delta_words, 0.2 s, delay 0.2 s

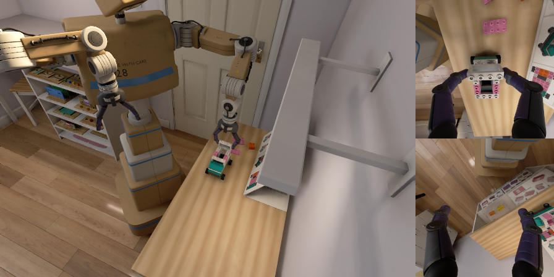R -314 579 670, 0 100 0, 89 0 46, 126, tips 0 -74 146, 0 74 147. L 119 762 752, -1 100 0, 91 1 -42, 57, tips 0 38 146, 0 -35 146. Base. Camera 1660, 3 70 72, 100 -5 0

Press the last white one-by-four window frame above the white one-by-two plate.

R right 0i500500500 L left 1 down 23 near 2 tipaway 0 close 15t500474493i500537488 B500500500
